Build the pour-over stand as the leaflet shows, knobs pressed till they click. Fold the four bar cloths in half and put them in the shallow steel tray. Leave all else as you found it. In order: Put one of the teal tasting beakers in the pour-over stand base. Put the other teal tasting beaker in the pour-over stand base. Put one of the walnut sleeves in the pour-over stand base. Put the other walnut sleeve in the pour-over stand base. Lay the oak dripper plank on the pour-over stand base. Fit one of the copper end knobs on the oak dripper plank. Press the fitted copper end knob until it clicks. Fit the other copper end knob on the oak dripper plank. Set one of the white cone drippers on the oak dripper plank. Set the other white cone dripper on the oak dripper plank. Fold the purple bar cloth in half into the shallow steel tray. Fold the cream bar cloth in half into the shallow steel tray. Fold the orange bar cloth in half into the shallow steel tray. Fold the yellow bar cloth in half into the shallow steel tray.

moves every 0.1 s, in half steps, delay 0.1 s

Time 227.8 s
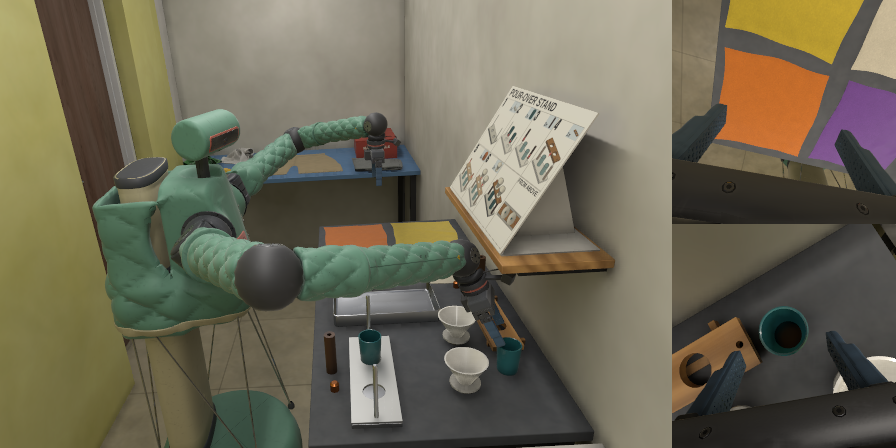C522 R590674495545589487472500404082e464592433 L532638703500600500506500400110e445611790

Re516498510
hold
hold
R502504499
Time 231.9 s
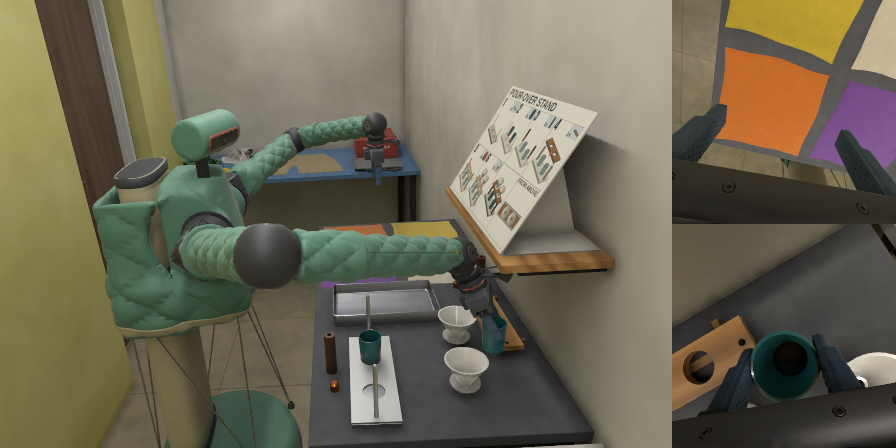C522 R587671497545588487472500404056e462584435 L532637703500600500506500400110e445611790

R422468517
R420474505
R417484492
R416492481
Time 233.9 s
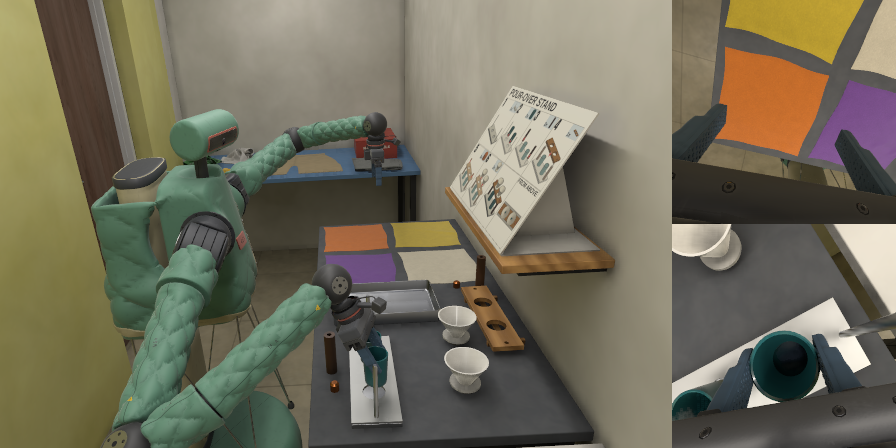C522 R515675473545588487472500404056e393677418 L532637702500600500506500400110e445611790

hold
hold
hold
R498498501
R498500501
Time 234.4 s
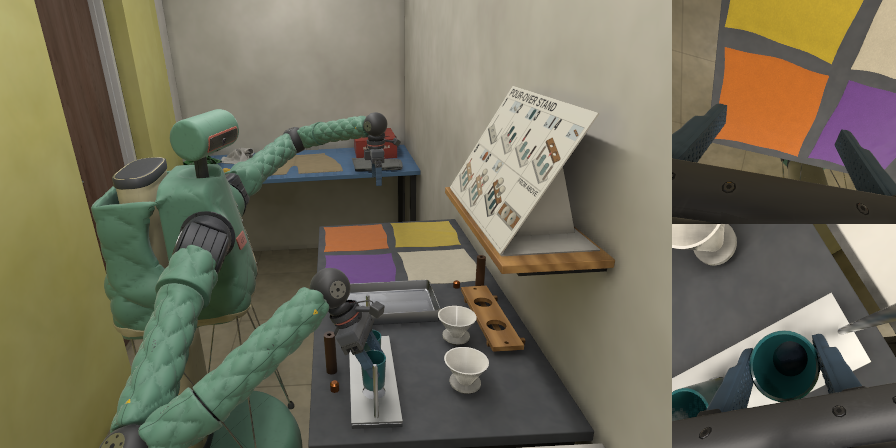C522 R514676473545588487472500404056e392678419 L532637702500600500506500400110e445611790

R497506503
R497510503
R497514503
R496516501
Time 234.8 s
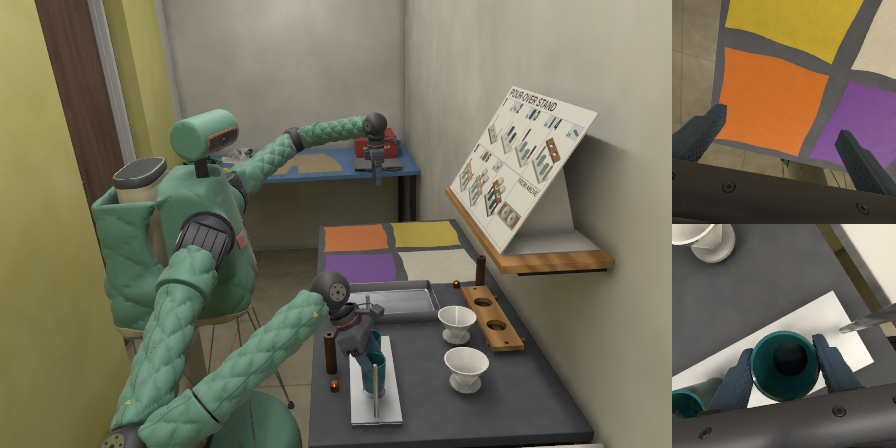C522 R514679473545588487472500404056e391679419 L532637702500600500506500400110e445611790

R496516501
R498512501
R498508501
R498504501
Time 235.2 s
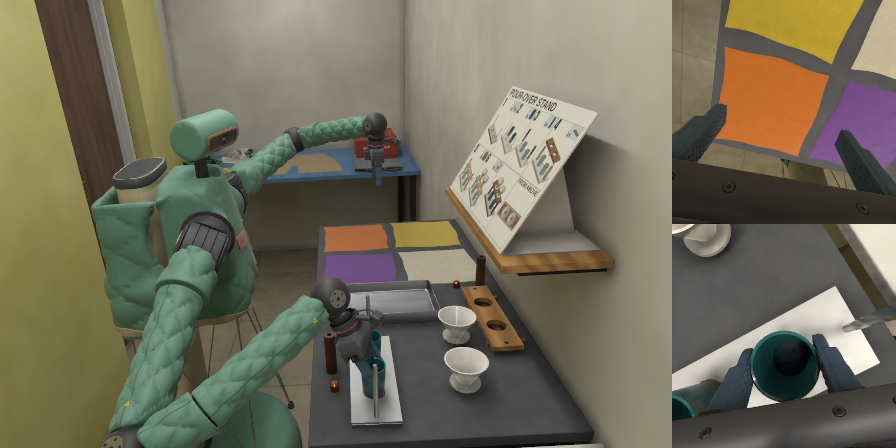C522 R514682473545588487472500404056e390681420 L532637702500600500506500400110e445611790

hold
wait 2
R499496503500500500522
hold
R498496501
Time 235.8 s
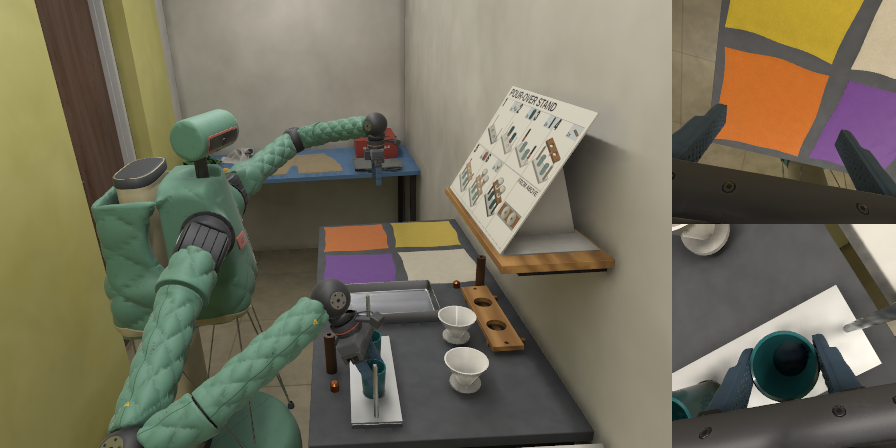C522 R514683473545588487472500404056e389681420 L532637702500600500506500400110e445611790

hold
hold
hold
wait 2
R492488503
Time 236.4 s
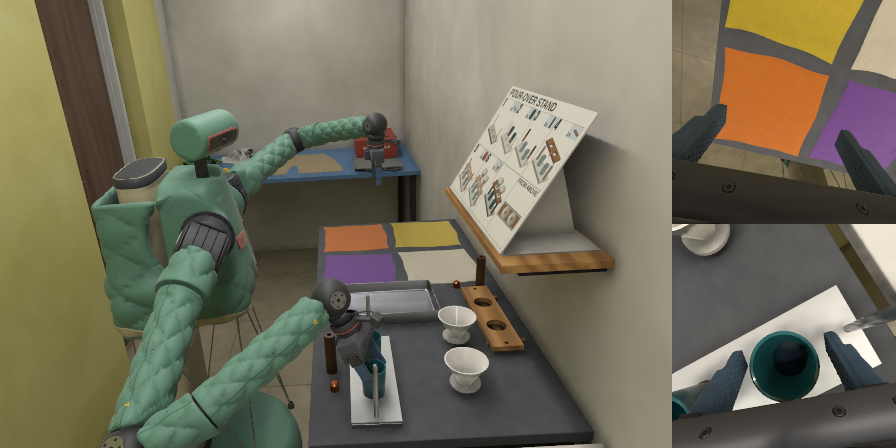C522 R514683473545588487472500404078e389681420 L532637702500600500506500400110e445611790

R487478504
R479460507
R472446511500498500497
R466444520500492506500
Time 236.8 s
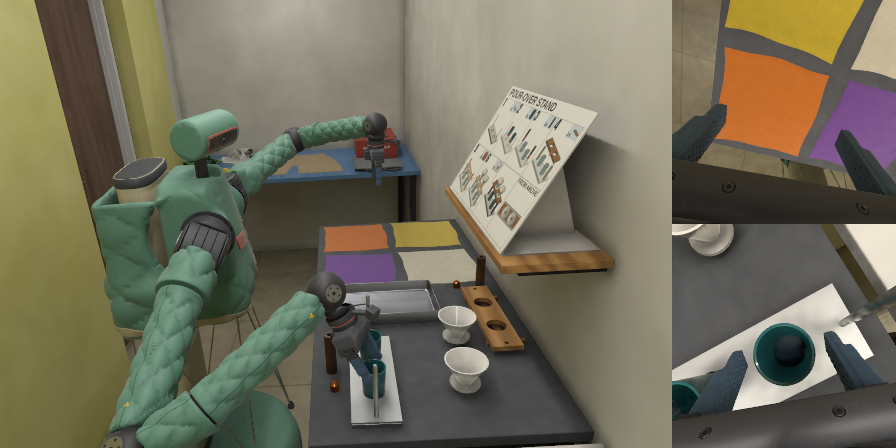C522 R511678474545588487472500404078e390681420 L532637702500600500506500400110e445611790

R465452526502484512497e520464485
R468460532501476516500
R468468532502474518497
R469470533501472521500
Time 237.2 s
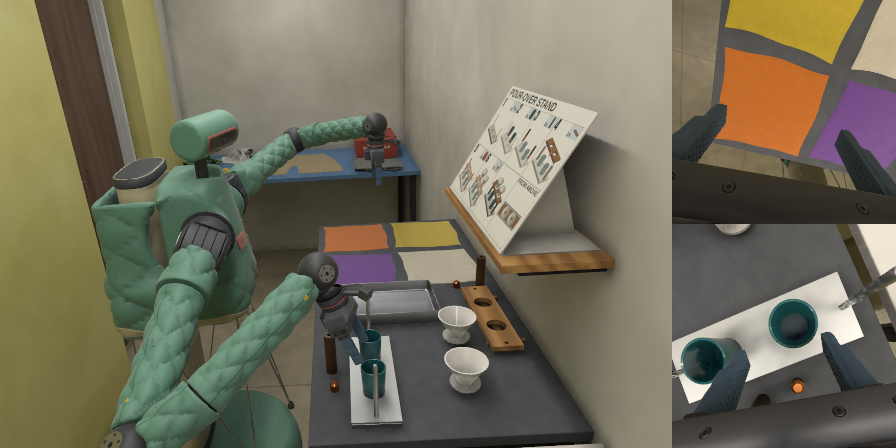C522 R505668480539592493485499401070e393677418 L532637702500600500506500400110e445611790

R469472533501472521497
R468472536501472523500
R468474536502472520496
R467478534501472521500
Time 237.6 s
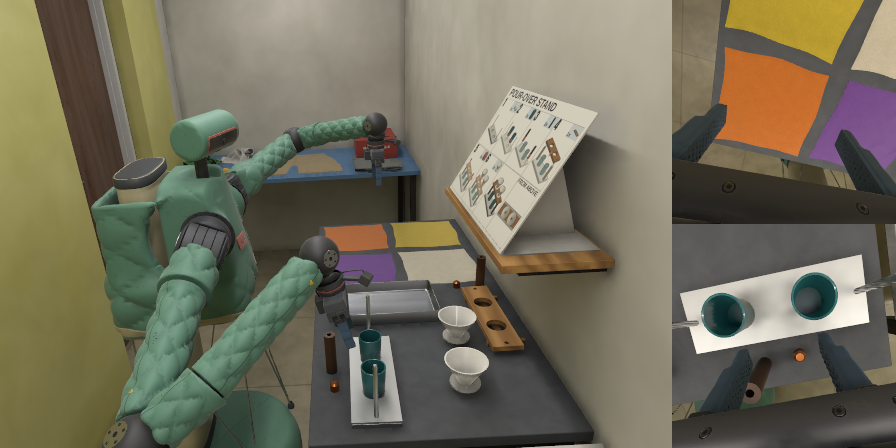C522 R498663487525597500505498400063e398668415 L532637702500600500506500400110e445611790

R465484535499470521496
R465492535496470520500
R466498537496472518497
R467500534495476516500
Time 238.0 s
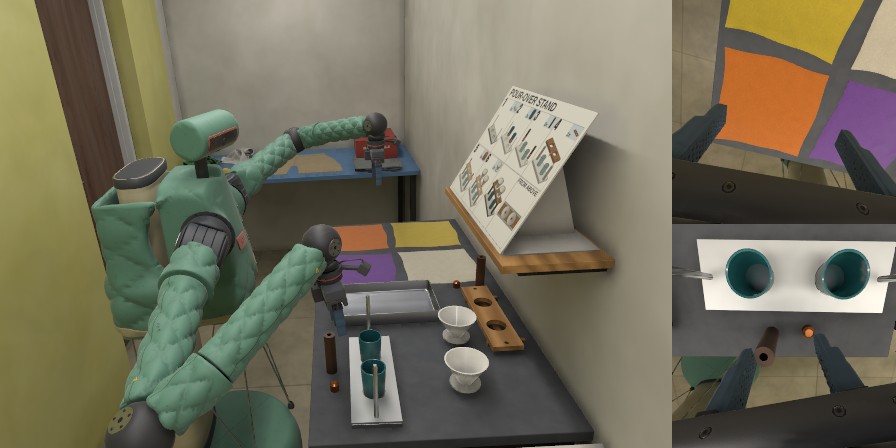C522 R492661494511599502526499403056e403659413 L532637702500600500506500400110e445611790

R471500528496478514500
R479500520497484511500
R485498511500490506500
hold
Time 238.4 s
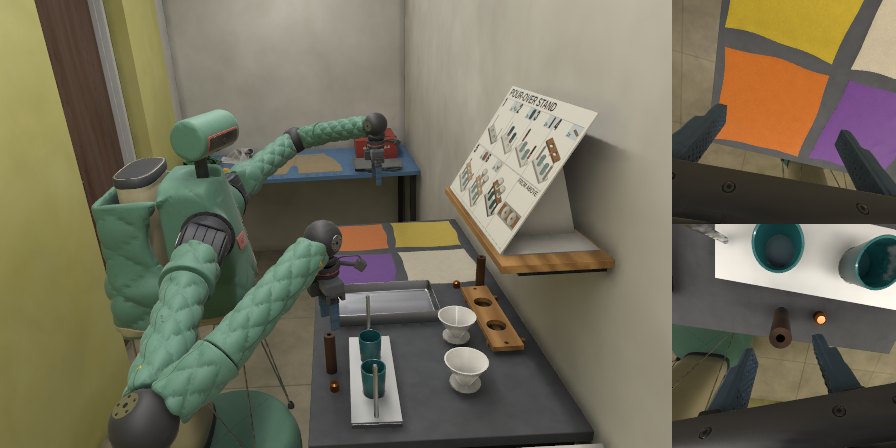C522 R487662499501600500539499408056e407651412 L532637702500600500506500400110e445611790

R496498501501498502500
R498498501
hold
hold
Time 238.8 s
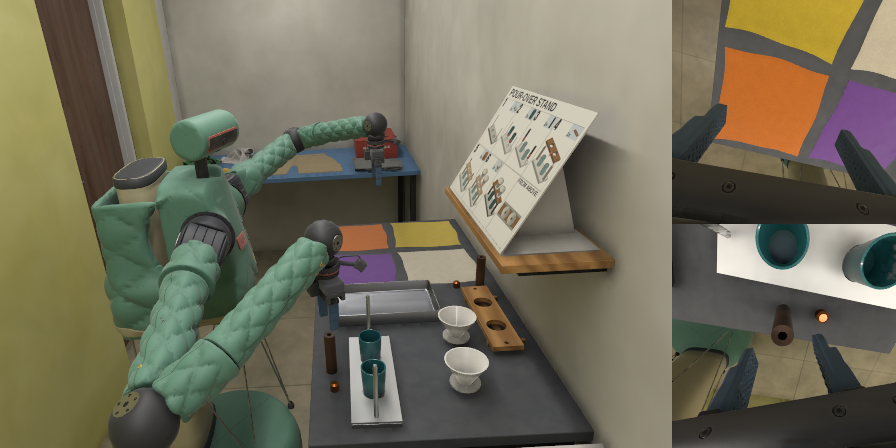C522 R486662499500600500540500409056e407650412 L532637702500600500506500400110e445611790

hold
hold
R497496503
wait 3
R498504501
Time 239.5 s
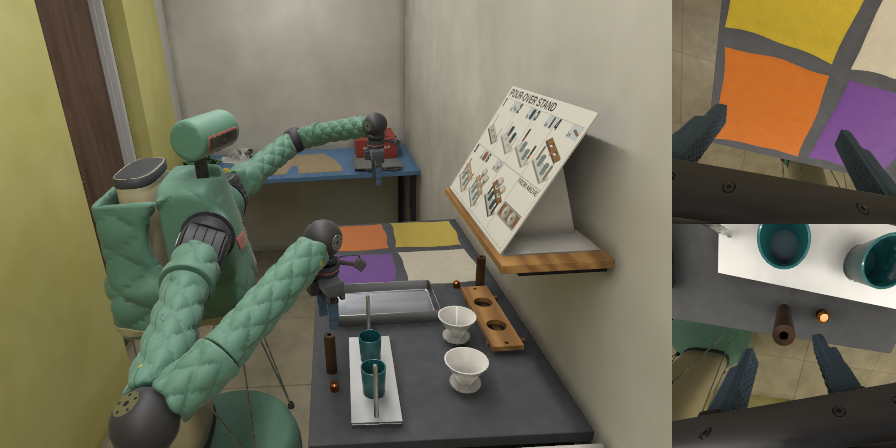C522 R486662499500600500540500409056e407650412 L532637702500600500506500400110e445611790

R498512501499500498496
R498526501
R496536501500500500495
R496548501500500500494e488510502
